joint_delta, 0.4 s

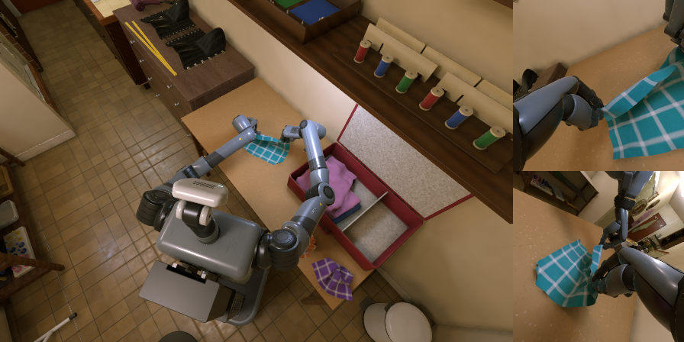R joints 60 32 -44 53 100 -62 -76, 718 -97 108, 22 16 -96, 4 98 17, 0, tips 17 47 123, 24 57 124, 6 44 123, -14 42 56. L joints 42 16 -32 73 14 -71 39, 713 97 94, -1 -1 -100, -100 0 1, 0, tips 17 -47 120, 24 -58 125, 6 -48 121, -14 -43 57. Torso joints 658. Base. Camera -77 -187 1218, 45 15 -88, 32 -95 0

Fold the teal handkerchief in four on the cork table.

R467518484566482519564500t505530483i499483492m500487491r500500500 L472512499521506516479500t504477487i498520491m500509495r500500500 B500500500
